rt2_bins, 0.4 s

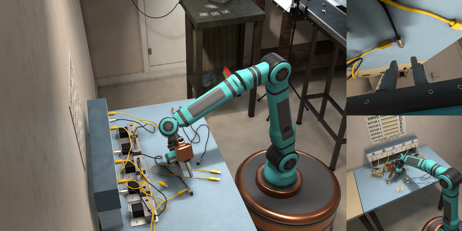R 690 231 72, -9 76 -65, -99 -12 0, 28. Base. Camera 1071 1379 1283, -22 -77 -59, -95 31 -4

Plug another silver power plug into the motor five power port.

0 127 136 114 128 128 128 191 128 128 128
